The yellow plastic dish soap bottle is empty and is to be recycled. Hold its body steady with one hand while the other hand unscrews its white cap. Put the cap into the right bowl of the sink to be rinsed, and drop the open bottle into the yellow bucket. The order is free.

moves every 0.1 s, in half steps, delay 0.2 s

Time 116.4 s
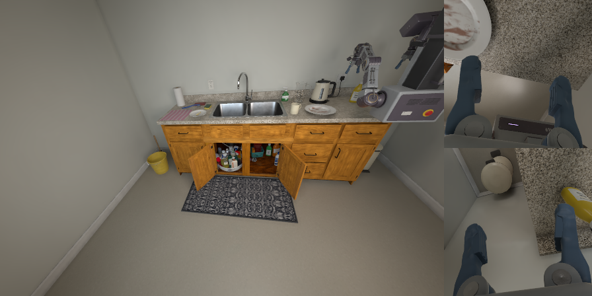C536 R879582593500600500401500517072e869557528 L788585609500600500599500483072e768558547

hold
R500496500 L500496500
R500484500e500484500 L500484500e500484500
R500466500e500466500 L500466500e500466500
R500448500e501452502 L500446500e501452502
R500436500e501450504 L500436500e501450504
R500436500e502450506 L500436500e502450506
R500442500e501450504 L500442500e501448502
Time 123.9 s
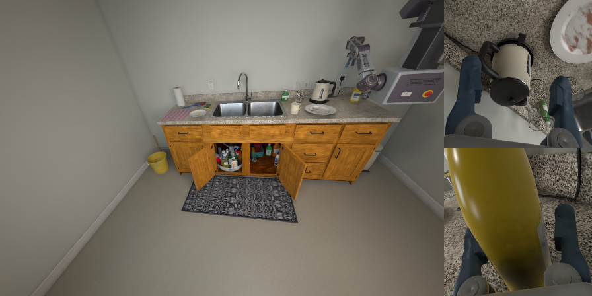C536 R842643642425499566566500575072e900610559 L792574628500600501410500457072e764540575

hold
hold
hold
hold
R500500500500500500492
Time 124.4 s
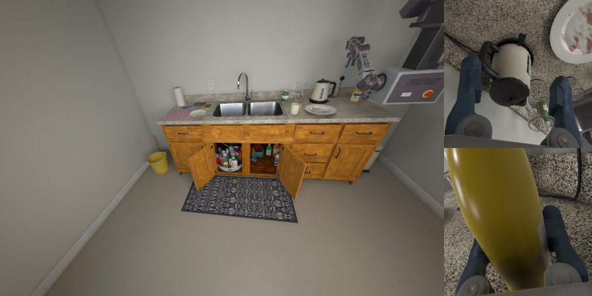C536 R842643642425499566566500575047e900610559 L792574628500600501410500457072e764540575

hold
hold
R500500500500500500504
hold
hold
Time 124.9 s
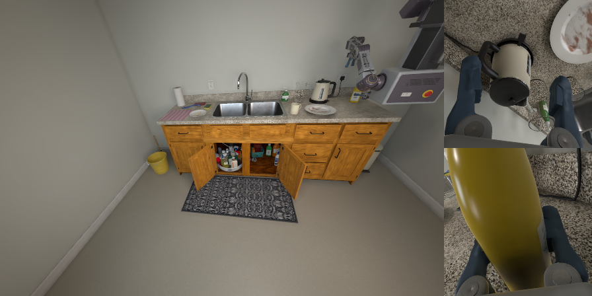C536 R842643642425499566566500575046e900610559 L792574628500600501410500457072e764540575

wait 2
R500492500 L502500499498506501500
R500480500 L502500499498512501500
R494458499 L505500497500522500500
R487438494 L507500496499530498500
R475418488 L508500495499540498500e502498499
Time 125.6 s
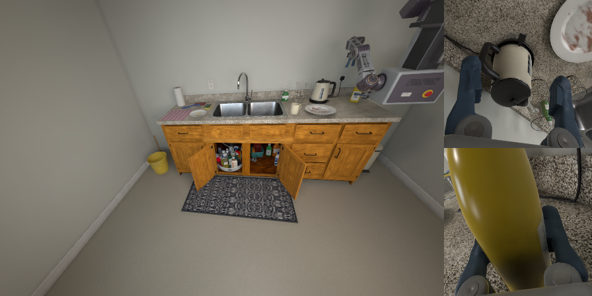C536 R842641642425500566566500575046e901609559 L792574628500600500408500461072e764541575

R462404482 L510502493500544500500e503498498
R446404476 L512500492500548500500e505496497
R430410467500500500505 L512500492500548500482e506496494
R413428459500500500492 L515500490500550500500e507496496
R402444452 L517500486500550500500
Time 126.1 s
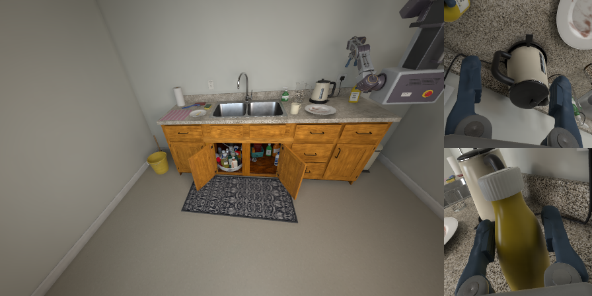C536 R835624639425499566566500575047e906597559 L794574627500600500401500489072e765541575

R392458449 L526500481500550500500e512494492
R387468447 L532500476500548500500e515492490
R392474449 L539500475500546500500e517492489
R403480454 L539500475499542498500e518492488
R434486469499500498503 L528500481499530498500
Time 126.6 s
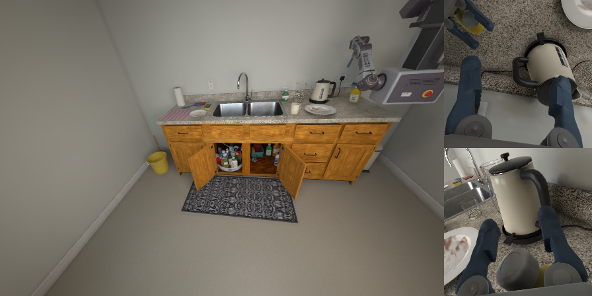C536 R814614629425499566566500575039e903590562 L799574623500600500403500524070e767540574

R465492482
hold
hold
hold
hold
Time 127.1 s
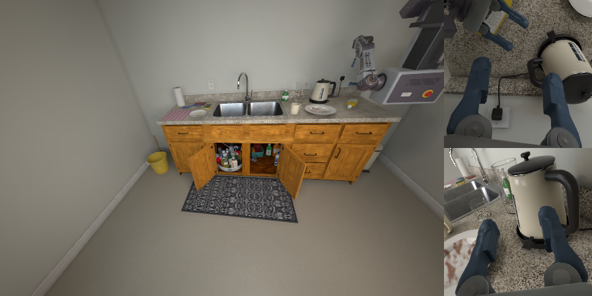C536 R804612624425500566566500575042e897590566 L804574620500600500408501539054e769539572

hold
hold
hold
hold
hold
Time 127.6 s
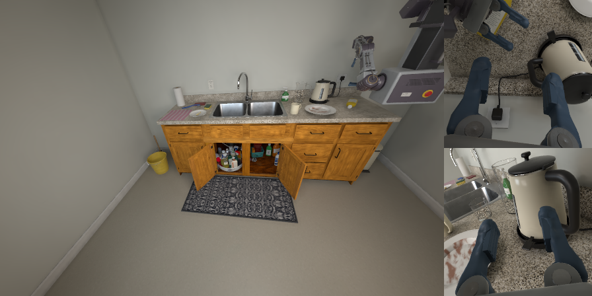C536 R804612624425500566566500575042e897590566 L804574620501600500408501539054e769539572

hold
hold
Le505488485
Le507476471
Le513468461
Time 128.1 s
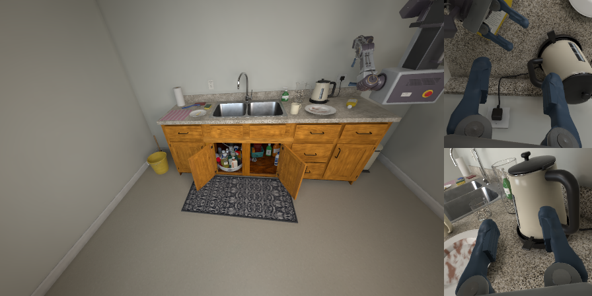C536 R804612624425500566566500575042e897590566 L804574620501600500408501539054e769539572

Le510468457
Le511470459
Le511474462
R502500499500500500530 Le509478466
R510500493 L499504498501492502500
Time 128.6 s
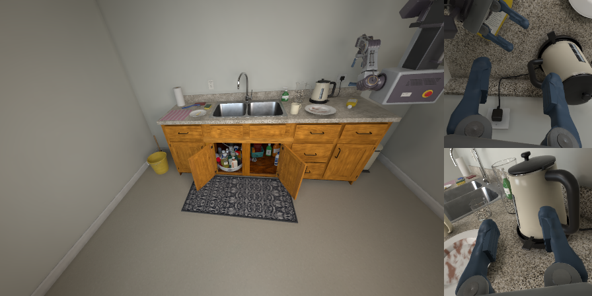C536 R804612624425500566566500575042e897590566 L804574620501600499408501539054e771533566

R523500485500502500500 L498514494501482502500
R550500467500504500500 L498528487501464502500
R574500449500506500500 L499542479500444500500
R598500434500508500500 L497554473500426500500
R611498425500510500500 L496564469500414500500
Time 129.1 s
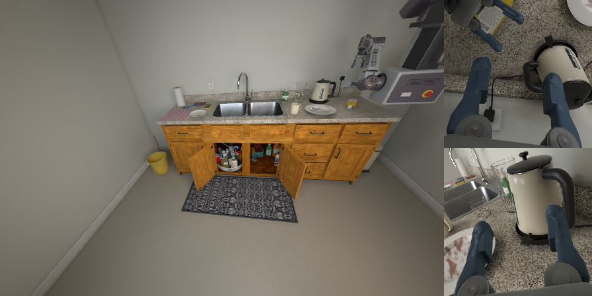C536 R809612621426500567567500574060e900589564 L803577619500600500404500527054e772530560

R618498421501510502500 L495570467501408502500
R621498418501510502500 L497572466501404502500
R623498417501510502500 L497572466501404502500
R623496417500508500500 L497572466500404500500
R616498422500508500500 L497570466500404500500
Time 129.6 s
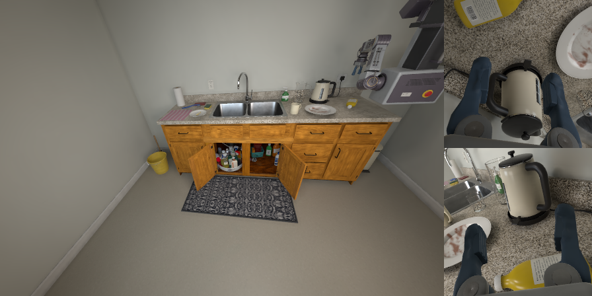C536 R829612607430501572572500570072e919588548 L803589614500600500404500473054e774527554

R607498426501508502500 L495570467500404500500
R583498441501506502500 L495570467498404501500
R561498458501504502500 L495572467498404501500
R535498477 L497572466499404503500
R517500489 L497572466501404502500
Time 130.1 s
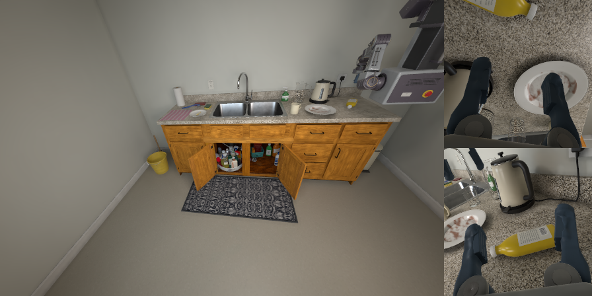C536 R854611590435500576576500565072e932588516 L802605606501600500449500414054e773526553

R507500496 L497572466501404502500
L495570467500404500500e485512531
L495570467500404500500e485516536
L495570467500404500500
L496568469500408500500
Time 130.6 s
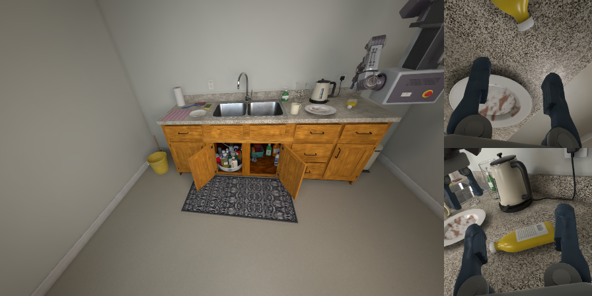C536 R857611588435500576576500565072e933588508 L801620600500600500515500401054e771528557

L497562471500416500500
L499548477500434500500
L499534484500452500500
L499518491
L499508496500488500500
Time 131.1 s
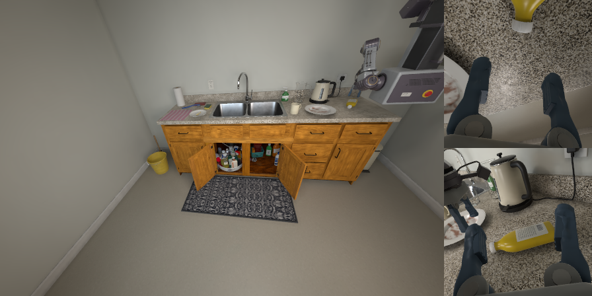C536 R857611588435500576576500565072e933588508 L801633594500600500567500426054e769532564

L499502498
hold
hold
L505516504500498500500
L511534510
L518562517500496500500
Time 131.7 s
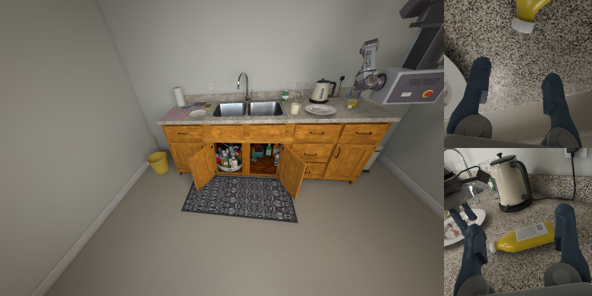C536 R857611588435500576576500565072e933588508 L801635593500600500573500432054e770533566

L523584523
L520596520502496499500
L515598516
L510588508
L504574502
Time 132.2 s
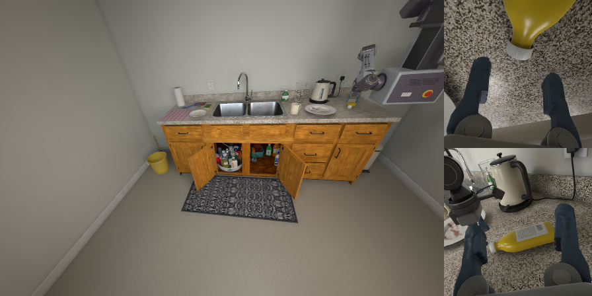C536 R857611588435500576576500565072e933588508 L804649596500600500575500434054e776542573

L500552500
L500534500
L500518500
hold
hold
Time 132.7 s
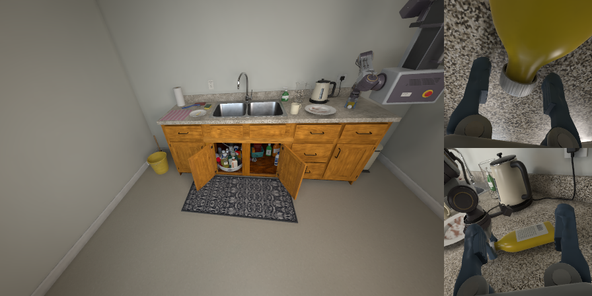C536 R857611588435500576576500565072e933588508 L805662597500600500575500434054e780552579

L500500500500500500460
L500500500500500500460
L500500500500500500460
L500500500500500500460
L500500500500500500460
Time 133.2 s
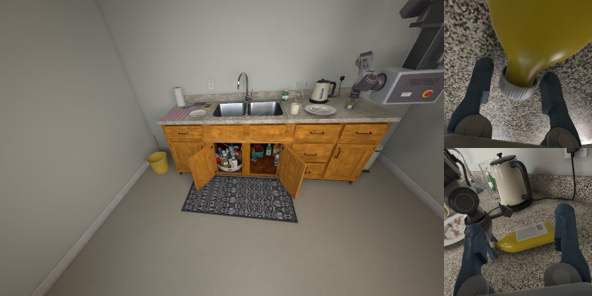C536 R857611588435500576576500565072e933588508 L805662597500600500575500434049e781553580

hold
hold
hold
L500498500
L500486500
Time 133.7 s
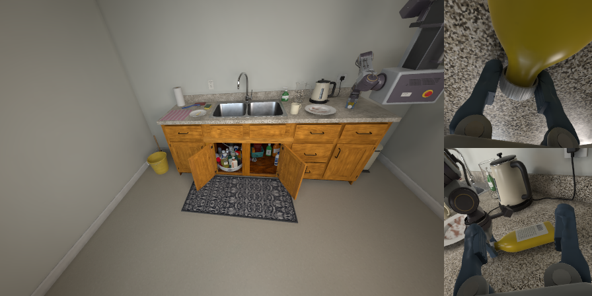C536 R857611588435500576576500565072e933588508 L805662597500600500575500434032e781553580

L500468500
L497440499
L495416496
L487396487
L480388480
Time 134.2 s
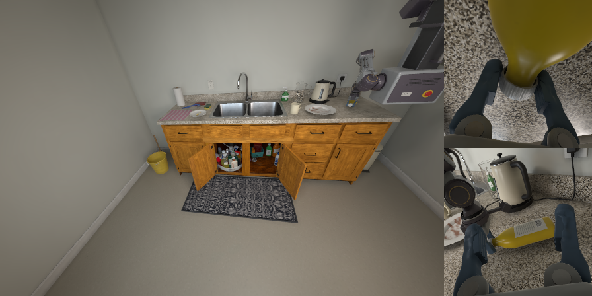C536 R857611588435500576576500565072e933588508 L805656597500600501575500434031e779550578

L476400478
L480422480
L487452487
L493476493
hold
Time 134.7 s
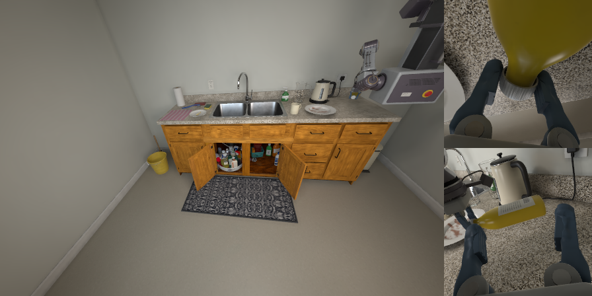C536 R857611588435500576576500565072e933588508 L801636593501600501575500434031e771535567

hold
L500500500
hold
R497502502504500495500
R494506506510500489500
R487514513522498476500
R478524521539496460500
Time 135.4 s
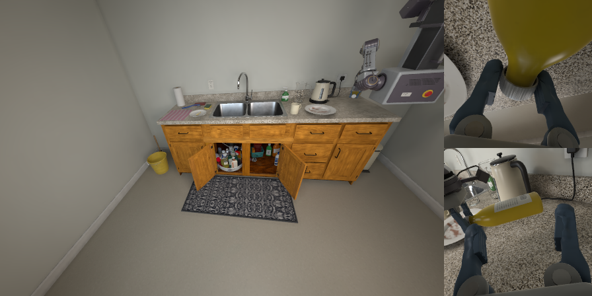C536 R857611588435500576576499565072e933588508 L801635593500600500575500434031e770533565

R466532529553494446500
R461540535563494435500e482518593
R458544537570494428500
R456546538573494426500
R454546540573492426500
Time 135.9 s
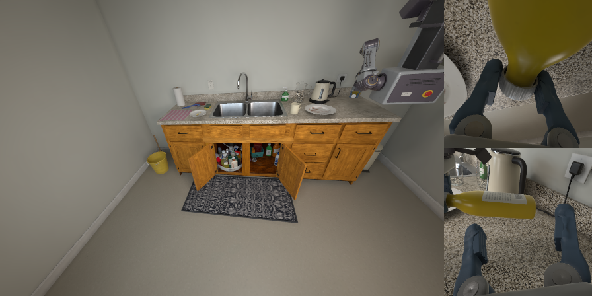C536 R851617593432498574566455560072e931589521 L801635593500600500575500434031e770533565

R454546540573492426500
R456544538572492427500
R459542536568494429500
R465536530557496441500
R474526522543496455500
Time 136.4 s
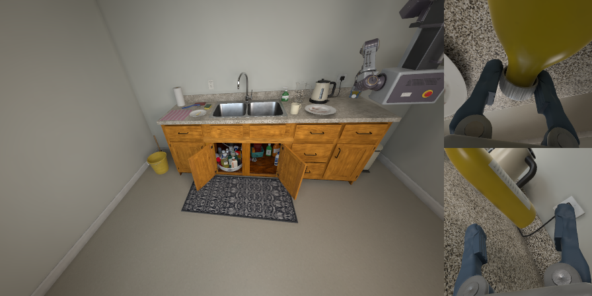C536 R843626601428497569531409529072e924593539 L801635593500600500575500434031e770533565

R484516513526498471500
R493510507513498484500
hold
hold
R500500500
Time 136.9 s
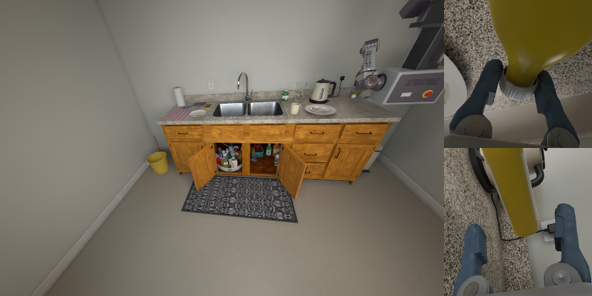C536 R838631605425500567500400500072e919595546 L801635593500600500575500434031e770533565

hold
R498498501
R493498507
R482498516
R463500531
R449498546
R438498555
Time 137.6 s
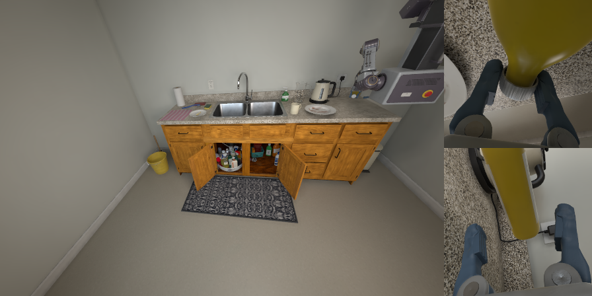C536 R836631607425500566500400500072e918595548 L801635593500600500575500434031e770533565

R436498556
R442500550
R451498542e461516528
R466498532e470512520
R477500523
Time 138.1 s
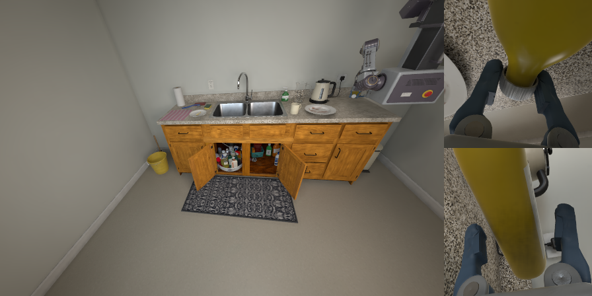C536 R824631617425500566500400500072e909597557 L801635593500600500575500434031e770533565

hold
hold
R498500501
R500500500500500500470
hold
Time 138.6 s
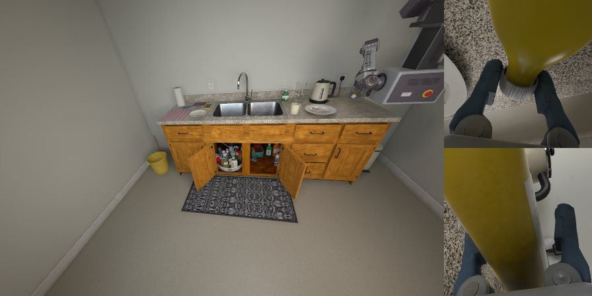C536 R820631621425500566500400500072e904598560 L801635593500600500575500434031e770533566

hold
hold
hold
hold
hold
hold
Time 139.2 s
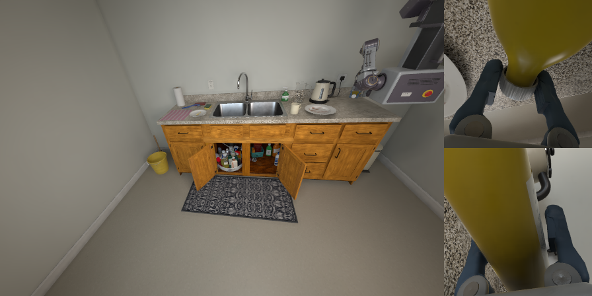C536 R820631621425500566499400500051e904598560 L801634593501600501575500434031e770533566

hold
hold
R500498500500500500490
hold
hold
hold
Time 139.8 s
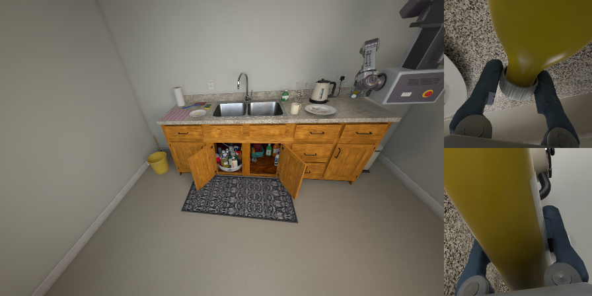C536 R820631621425500566499400500047e904598560 L801634593501600501575500434031e769533565

hold
L500502500498500501523
hold
hold
hold
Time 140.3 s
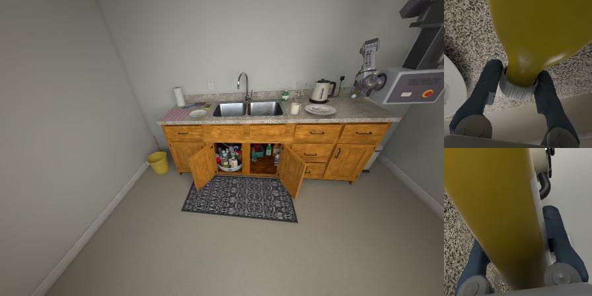C536 R820631621425500566499400500047e904598560 L801634593501600501575500434031e769532565

hold
hold
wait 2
L500494500
L500484500
L501464502500504500500
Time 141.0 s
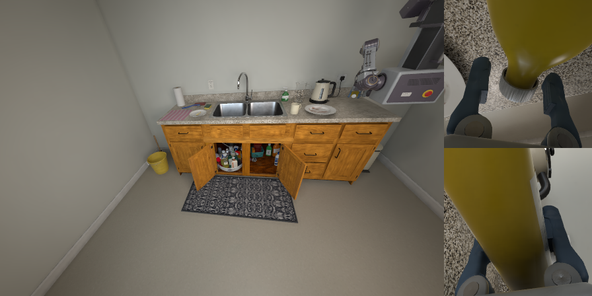C536 R820630621425500566499400500047e904598560 L801635593500600500575500434055e770533566

L501440504498510501500
L502418511498524501500
L503406515498544501500
L504402521498564501500
L506402527498582501500
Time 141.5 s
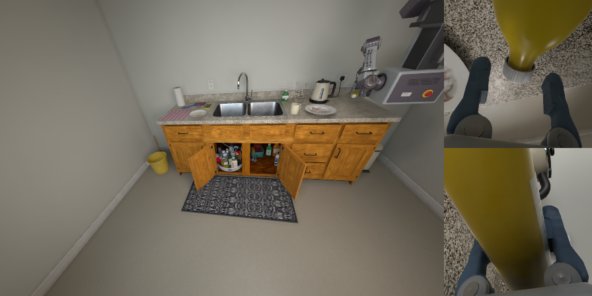C536 R820630621425500566499400500047e904598560 L801626594500600500571500430055e767529561

R497498499496500505500 L505406530498592501500
R493496500488500510500 L505410533498598501500
R487492502475500521500 L505414533498600501500
R481486503465500530500 L506418534500602500500
R475482502457500540500 L506422534500602500500
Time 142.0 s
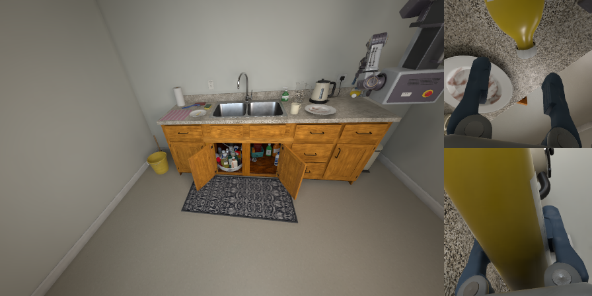C536 R820630621425500566502400502047e904598560 L802607599500600499525499403055e767524552

R472480501450500544500 L506428534500600500500
R471480503446502549500 L505434533500600500500
R471478503445500548500 L505438533499600498500
R469478501445500551500 L505444533497602499500
R471476503445500551500 L506448534498600501500
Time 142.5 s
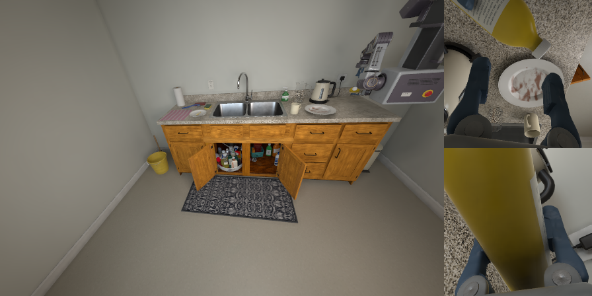C536 R815627622425500566528409531047e903600561 L803591606499600500456499410055e771524548

R471478503445500551500 L506454534500600500500
R471478503445500548500 L505458533500600500500
R471478503445500548500 L505464533499600498500
R471478503444500549500 L505470533499600498500
R472478501445500548500 L505478533499596498500
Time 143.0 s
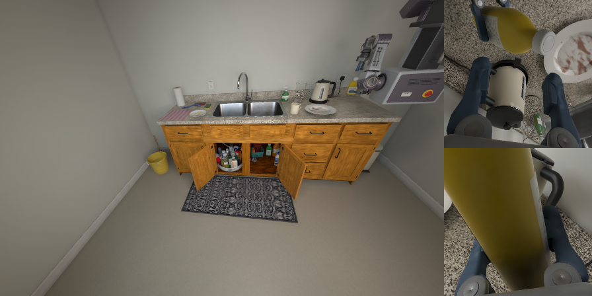C536 R809622622425500567555443561047e901601562 L804580612499600499408499461055e773526553

R473480503450500544500 L504482531499590498500
R477482501460500538500e488518500 L503488527500576500500
R482488502471500529500 L501492521500558500500
R490492499480502518500 L502496513500536500500
R496496501
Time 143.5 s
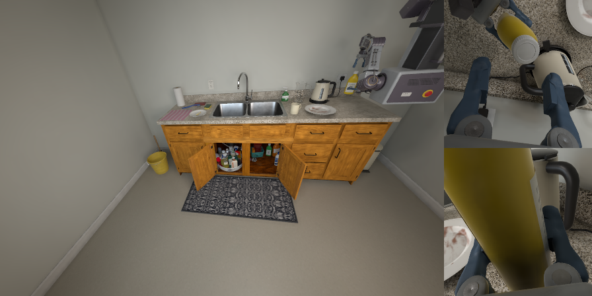C536 R803618623425500567566488574047e898604562 L805575619499600499404499527055e773531562

R497498499495500503500
R500500500 L500500500500502500500
hold
hold
hold
